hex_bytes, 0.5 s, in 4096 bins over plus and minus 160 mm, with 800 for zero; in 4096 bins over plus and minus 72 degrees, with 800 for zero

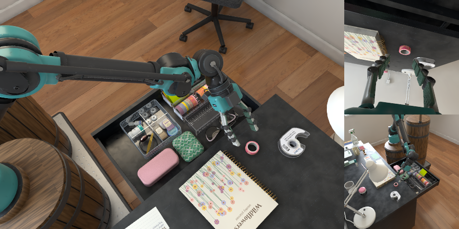R 152 821 376, 43 72 -54, 78 0 62, 66. Camera 1004, -8 87 48, 100 9 0

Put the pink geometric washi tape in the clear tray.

7CC82D8648057F3804748
